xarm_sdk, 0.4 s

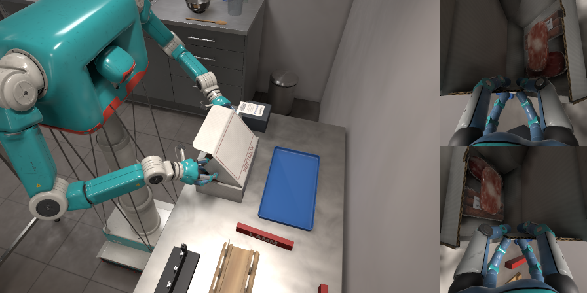R 447 -91 127, 69 55 -47, 72 -60 35, 20, tips 0 -15 122, 17 0 122, 0 18 123, -16 0 122. L 454 151 130, 67 -58 -46, -74 -57 -35, 21, tips 0 16 122, 16 0 123, 0 -18 123, -16 0 122. Base. Camera 641 -674 915, -19 66 -73, 96 27 0
right.set_servo_cartesian([447.5, -91.2, 126.9, 143.7, -54.0, 80.6])
right.set_gripper_position(132)
right.move_thumb(0.0, -15.2, 122.1)
right.move_index(16.8, 0.0, 122.3)
right.move_middle(0.0, 17.7, 122.9)
right.move_ring(-15.7, 0.0, 121.9)
left.set_servo_cartesian([454.1, 150.5, 129.8, -142.8, -54.4, -84.2])
left.set_gripper_position(140)
left.move_thumb(0.0, 15.7, 122.4)
left.move_index(15.7, 0.0, 122.6)
left.move_middle(0.0, -18.5, 123.1)
left.move_ring(-15.5, 0.0, 122.1)
base.move(0.0, 0.0, 0.0)

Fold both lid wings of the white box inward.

right.set_servo_cartesian([448.8, -91.1, 126.8, 143.7, -54.0, 80.6])
right.set_gripper_position(29)
right.move_thumb(0.0, -15.3, 122.5)
right.move_index(13.4, 0.0, 121.4)
right.move_middle(0.0, 12.2, 121.2)
right.move_ring(-13.8, 0.0, 121.2)
left.set_servo_cartesian([455.5, 150.6, 127.2, -143.8, -54.6, -83.7])
left.set_gripper_position(41)
left.move_thumb(0.0, 14.8, 122.0)
left.move_index(12.3, 0.0, 121.6)
left.move_middle(0.0, -13.9, 121.8)
left.move_ring(-13.3, 0.0, 121.4)
base.move(-0.1, 0.0, 0.0)
